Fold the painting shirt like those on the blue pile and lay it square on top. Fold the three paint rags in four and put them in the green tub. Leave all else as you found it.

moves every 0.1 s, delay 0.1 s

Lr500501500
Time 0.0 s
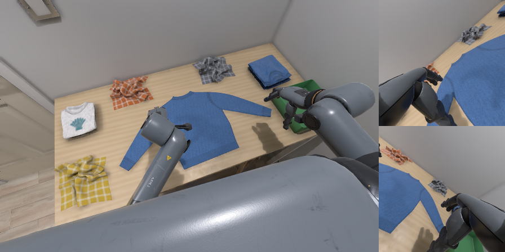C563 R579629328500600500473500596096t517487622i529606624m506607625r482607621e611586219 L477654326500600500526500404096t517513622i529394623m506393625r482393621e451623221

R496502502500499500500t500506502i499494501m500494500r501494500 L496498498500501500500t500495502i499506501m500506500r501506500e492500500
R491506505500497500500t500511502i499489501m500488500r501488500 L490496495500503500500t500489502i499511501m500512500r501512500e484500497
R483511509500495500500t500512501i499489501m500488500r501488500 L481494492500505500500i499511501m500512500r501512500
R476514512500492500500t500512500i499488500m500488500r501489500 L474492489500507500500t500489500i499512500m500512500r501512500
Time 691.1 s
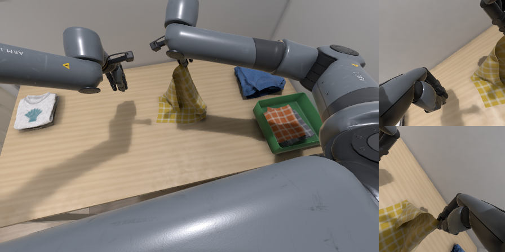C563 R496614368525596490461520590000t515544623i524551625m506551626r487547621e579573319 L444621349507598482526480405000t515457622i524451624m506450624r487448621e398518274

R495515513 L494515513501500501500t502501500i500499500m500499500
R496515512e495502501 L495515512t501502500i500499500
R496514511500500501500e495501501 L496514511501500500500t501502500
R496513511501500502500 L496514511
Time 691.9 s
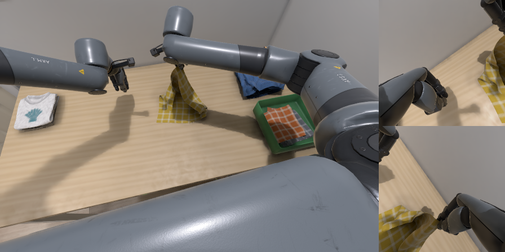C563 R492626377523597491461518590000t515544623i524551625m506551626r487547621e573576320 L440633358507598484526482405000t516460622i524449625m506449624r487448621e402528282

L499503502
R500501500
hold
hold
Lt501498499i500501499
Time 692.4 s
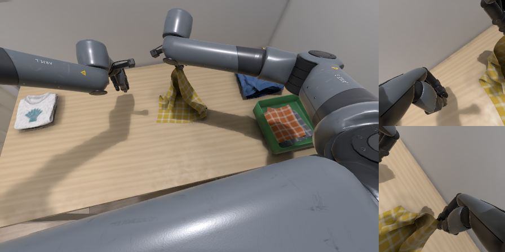C563 R492627378523597491461518590000t515544623i524551625m506551626r487547621e572577320 L440634359507598484526483405000t516461622i524449625m506449625r487448621e402528282

R500499500 Lt502498500
R500496499 L499499498501500499500t501505501i501494501m500493501r499493501
R500492498501500501500 L498498497502501498500t501517502i502482502m500479503r498483501
R499488496502500501500 L496497496502502497500t501523502i502477501m500473500r498473500
R498485495502500501500 L495496495503502496500t500521500i502476500m500478499r498481499
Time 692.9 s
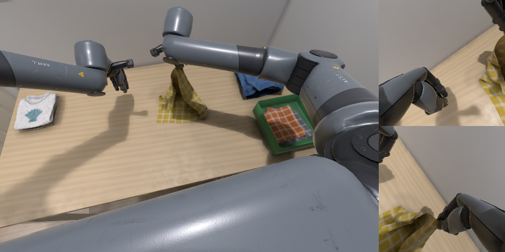C563 R492626377523597492460517590000t515544623i524551625m506551626r487547621e573576320 L439634358508599485525484405006t517465623i524443625m506442626r486442622e400528281

R498482495503500500500 L493495495504502495500i501486499m500489498r499490499
R498480494503500500500 L493494494504503495500i501493499m500495499r500495499
R497477492503500501500 L493494493505504494500
R497476492503501501500 L493494492505504493500m500499500
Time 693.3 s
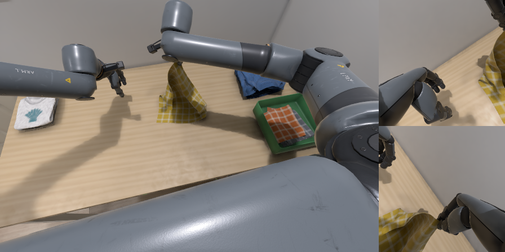C563 R491617375522598496460512591000t515544623i524551625m506551626r487547621e575574320 L437631356515598491520488403049t517486623i526421625m506420625r485421621e393529273

R497475492503501501500 L492493493505503493500
R497476492504500501500 L492493494505503493500
R496475493504500501500e502490503 L493494494505504493500
R496475493503500501500 L493494494505504493500
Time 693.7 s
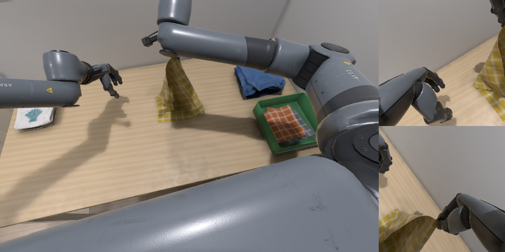C563 R490608372520598501461507592000t515544623i524551625m506551626r487547621e575573321 L434629354523597497514493401050t517486623i527420625m506420625r484420621e387531266

R496475492503500500500 L493494496505503493500
R495476492503500500500 L493494496505503493500
R495476492504500501500 L493494497503503492500
R495476492504500501500 L493495497501503491500
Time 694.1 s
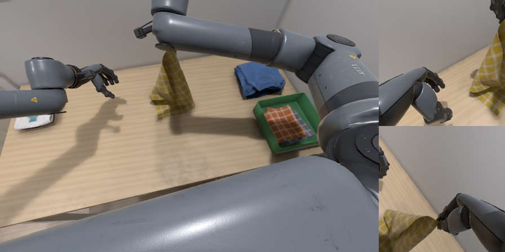C563 R488596369519598507461502592000t515544623i524551625m506551626r487547621e575568322 L431626352534594503508500400050t517486623i527420625m506420625r484420621e382534257

R495476493504500501500 L493494498500503491500
R494476493504500501500 L494494499500502491500
R494476492504500500500 L494494499500502491500
R493476492504500500500 L493495498500502491500
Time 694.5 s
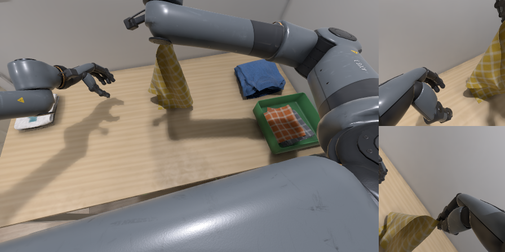C563 R486587366518598512461496592000t515544623i524551625m506551626r487547621e573566323 L429623351545589502504500400050t517486623i527420625m506420625r484420621e382532256

R492476492503500501500 L494495498500502491500
R492476493504500501500e492488505 L494495498500502491500
R492476493504501500500 L495494499500502491500
R492476492504501500500 L495495499500502491500e501500502
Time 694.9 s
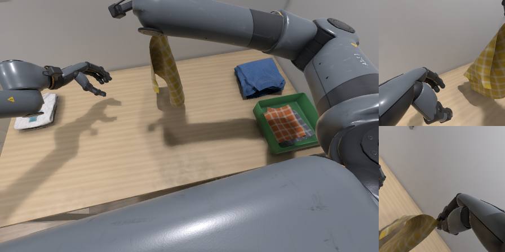C563 R482575363517597519461489591000t515544623i524551625m506551626r487547621e569560326 L426620350558581500501500400050t517486623i527420625m506420625r484420621e383529257

R491476492504500501500 L495495499500503491500e499505501
R491477492504500501500 L495496499500503491500
R491479492503500501500 L496495499500502492500
R492480493503500501500 L496496499500502492500e499505500
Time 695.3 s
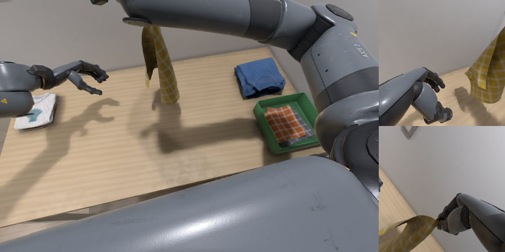C563 R479565360516596524462484591000t515544623i524551625m506551626r487547621e564556328 L425618350568573498497500400050t517486623i527420625m506420625r484420621e383530257

R493482494503500500500 L497496499500502493500e498508499
R494485495503500500500 L497497500500501494500e498508499
R495489496e497491501 L498498500500501496500
R497492498502500501500e500488501 L499498500500501497500e498505498
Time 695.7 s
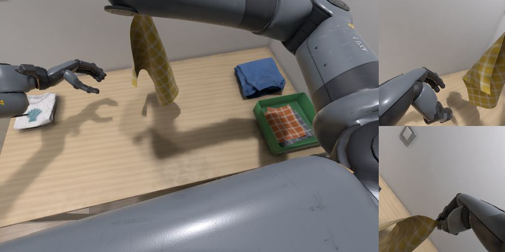C563 R475558358516595528461480590000t515544623i524551625m506551626r487547621e561553328 L424616350575566496495500400050t517486623i527420625m506420625r484420621e382533257

R499495499 L500499500
hold
hold
hold
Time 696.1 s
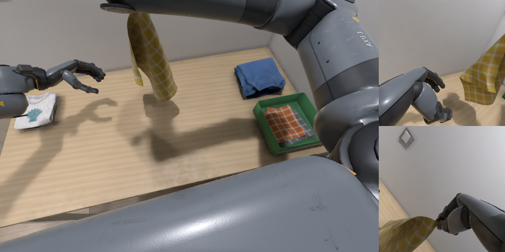C563 R475557357515594529462479590000t515544623i524551625m506551626r487547621e561551329 L423616350576565495494500400050t517486623i527420625m506420625r484420621e382534257

hold
hold
hold
hold
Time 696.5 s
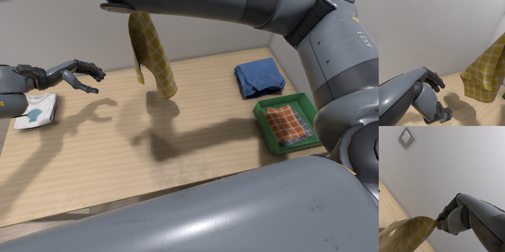C563 R475557357515594529462479590000t515544623i524551625m506551626r487547621e561551329 L424616350576565495494500400050t517486623i527420625m506420625r484420621e382534257

hold
hold
hold
hold
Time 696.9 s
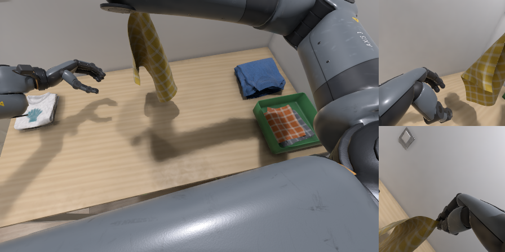C563 R475557357515594529462479590000t515544623i524551625m506551626r487547621e561551329 L424616350576565495494500400050t517486623i527420625m506420625r484420621e382534257

hold
hold
hold
hold
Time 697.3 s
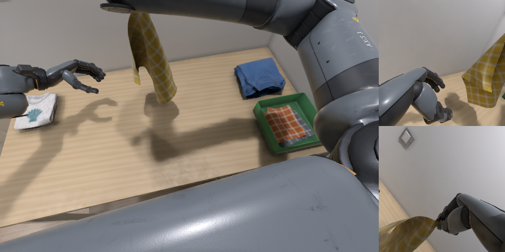C563 R475557357515594529462479590000t515544623i524551625m506551626r487547621e561551329 L424616350576565495494500400050t517486623i527420625m506420625r484420621e382534257

hold
hold
hold
hold
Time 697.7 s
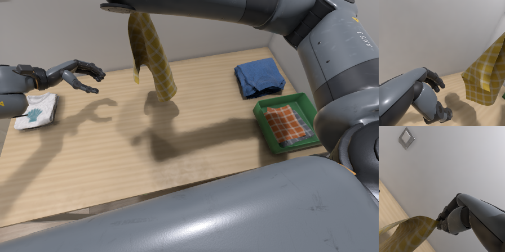C563 R475557357515594529462479590000t515544623i524551625m506551626r487547621e561551329 L424616350576565495494500400050t517486623i527420625m506420625r484420621e382534257

hold
hold
hold
hold
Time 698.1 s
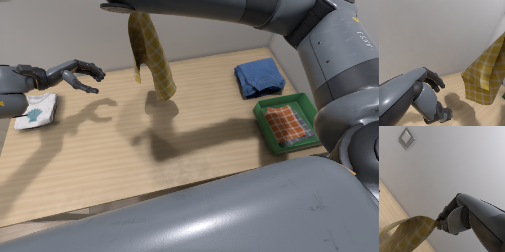C563 R475557357515594529462479590000t515544623i524551625m506551626r487547621e561551329 L424616350576565495494500400050t517486623i527420625m506420625r484420621e382534257

hold
hold
hold
hold
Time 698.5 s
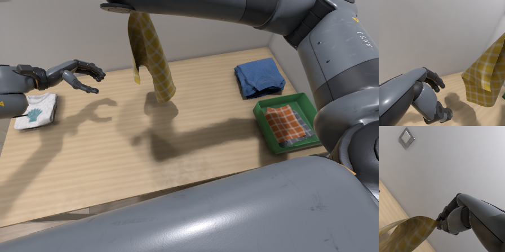C563 R475557357515594529462479590000t515544623i524551625m506551626r487547621e561551329 L424616350576565495494500400050t517486623i527420625m506420625r484420621e382534257

hold
hold
hold
hold
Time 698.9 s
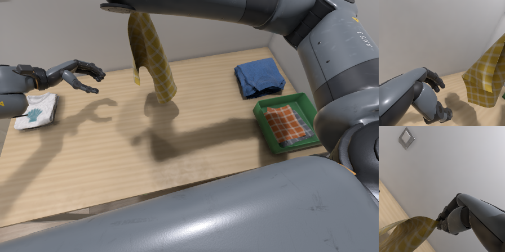C563 R475557357515594529462479590000t515544623i524551625m506551626r487547621e561551329 L424616350576565495494500400050t517486623i527420625m506420625r484420621e382534257

hold
hold
hold
hold
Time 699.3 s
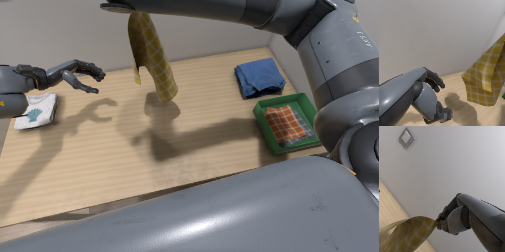C563 R475557357515594529462479590000t515544623i524551625m506551626r487547621e561551329 L424616350576565495494500400050t517486623i527420625m506420625r484420621e382534257

hold
hold
hold
hold
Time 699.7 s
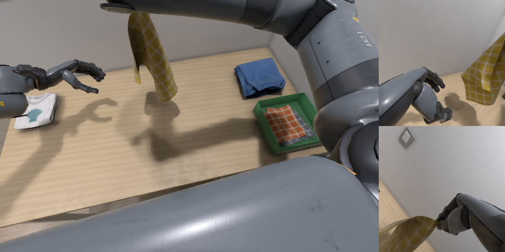C563 R475557357515594529462479590000t515544623i524551625m506551626r487547621e561551329 L424616350576565495494500400050t517486623i527420625m506420625r484420621e382534257

hold
hold
hold
hold
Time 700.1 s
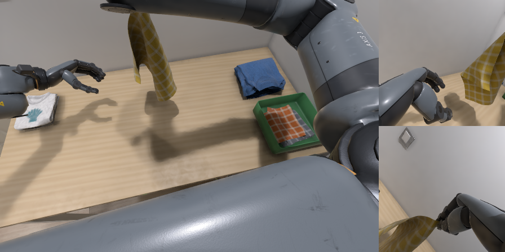C563 R475557357515594529462479590000t515544623i524551625m506551626r487547621e561551329 L424616350576565495494500400050t517486623i527420625m506420625r484420621e382534257

hold
hold
hold
hold
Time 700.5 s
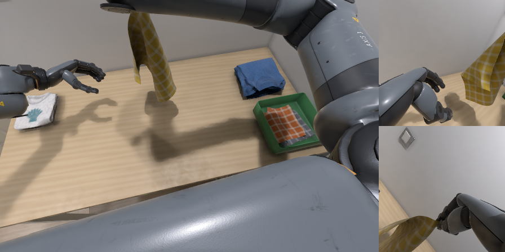C563 R475557357515594529462479590000t515544623i524551625m506551626r487547621e561551329 L424616350576565495494500400050t517486623i527420625m506420625r484420621e382534257

hold
hold
hold
hold
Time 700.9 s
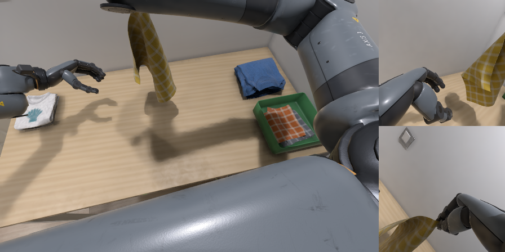C563 R475557357515594529462479590000t515544623i524551625m506551626r487547621e561551329 L424616350576565495494500400050t517486623i527420625m506420625r484420621e382534257

hold
hold
hold
hold
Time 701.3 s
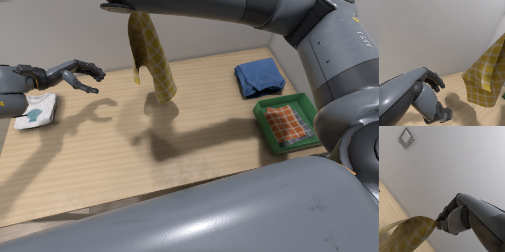C563 R475557357515594529462479590000t515544623i524551625m506551626r487547621e561551329 L424616350576565495494500400050t517486623i527420625m506420625r484420621e382534257

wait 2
L501500499500499500500t500499500r500503500
L501500497500497499500t501493500i500504500m500502500
L501499496500496499500t500497500i500502500r500502500e494505487
L501499496500495500500t500495500i500503500r500501500
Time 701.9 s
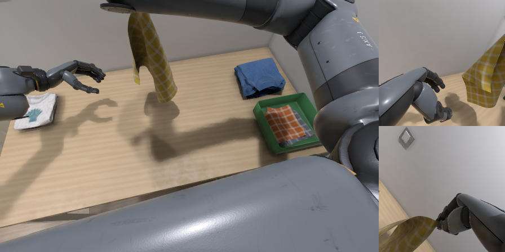C563 R475557357515594529462479590000t515544623i524551625m506551626r487547621e561551328 L424616349577564498497500400044t517482623i526423625m506421625r485422621e380535254

L501499495500494500500t500501500i500501500m500502500
L503498494501494499500
L504498494501493499500
L504499493501491499500t500501500
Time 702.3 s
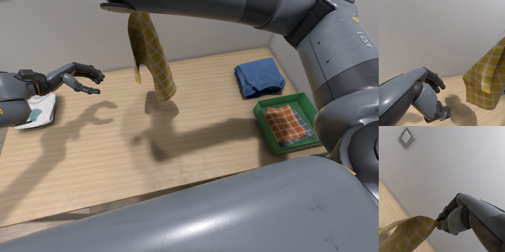C563 R475557357515594529462479590000t515544623i524551625m506551626r487547621e561551328 L425615347577563506507501400043t517483623i526423625m506423625r485423621e378537247

L504498492501491498500
L504498492501491498500
L504498494500492499500
L504500494500494499500
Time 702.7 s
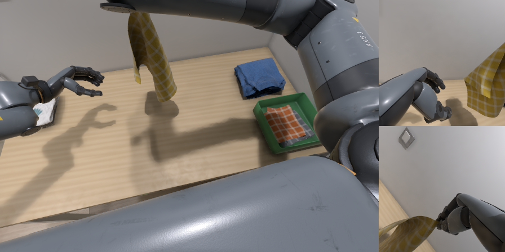C563 R475557357515594529462479590000t515544623i524551625m506551626r487547621e561551329 L426614345577562516519502402044t517483623i526423625m506423625r485423621e376540240

L505500496500495499500
L504500496500495500500
L504498495501494500500
L503498494501493499500
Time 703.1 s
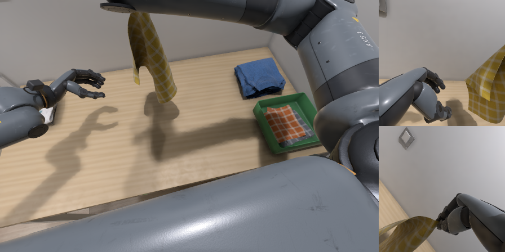C563 R475557357515595529462479590000t515544623i524551625m506551626r487547621e561551328 L428614343576562521526501403044t517483623i526423625m506423625r485423621e374550231

L501497494501492499500
L503497494501491499500
L505498494501489498500
L507498493501488498500
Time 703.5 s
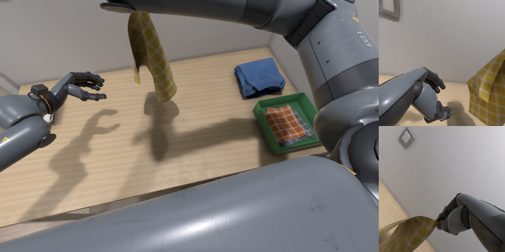C563 R475557357515595529462479590000t515544623i524551625m506551626r487547621e561551329 L430613340573560533540502408044t517483623i526423625m506423625r485423621e378572216

L507498493501489498500
L507498494501489498500
L508498494501489499500
L508498494501489499500
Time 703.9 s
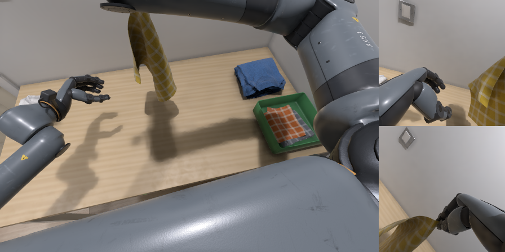C563 R475557357515594529462479590000t515544623i524551625m506551626r487547621e561551329 L432613338568558544553502415044t517483623i526423625m506423625r485423621e384584210

L508498495501489498500
L508499495501489498500
L508499495501489499500
L509498495501489499500e525523496
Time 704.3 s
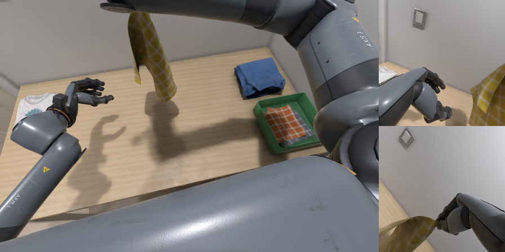C563 R475557357515594529462479590000t515544623i524551625m506551626r487547621e561551329 L434612336561556556567501426044t517483623i526423625m506423625r485423621e395598205

L509498496501489499500
L509499497500489498500
L508498497500489498500
L509498497501489499500
